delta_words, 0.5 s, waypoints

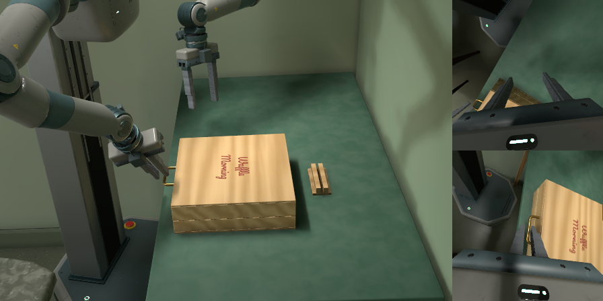R -219 866 1310, 28 84 46, 95 -31 -1, 16. L -112 822 1625, 5 98 -20, 71 11 70, 80. Base. Camera 1751, -3 52 85, 100 5 0

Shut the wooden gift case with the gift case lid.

R left 16 up 48 near 42 tipaway 0 open 45 L right 0
